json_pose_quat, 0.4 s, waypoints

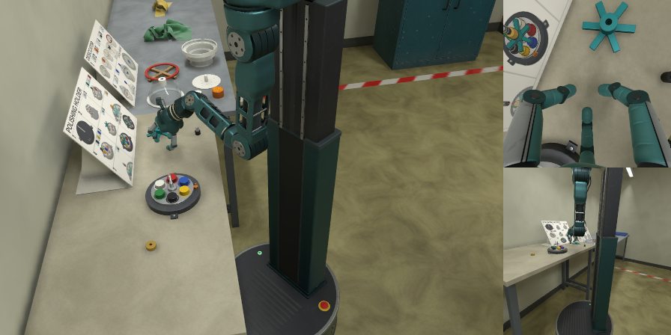R 153 -425 61, 8 -39 -92, -76 57 -31, 41, tips 0 -29 152, 25 14 152, -25 14 152. Base. Camera 761 757 1018, -50 -57 -65, -73 68 -4
{"arm": {"position": [0.153, -0.425, 0.061], "rotation": [0.049, 0.419, -0.885, 0.198], "gripper": 0.041, "thumb": [0.000, -0.029, 0.152], "index": [0.025, 0.014, 0.152], "middle": [-0.025, 0.014, 0.152]}, "base": [0.000, 0.000, 0.000]}

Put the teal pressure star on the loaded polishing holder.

{"arm": {"position": [0.106, -0.568, 0.057], "rotation": [-0.069, 0.366, -0.911, 0.179], "gripper": 0.040, "thumb": [0.000, -0.028, 0.152]}}
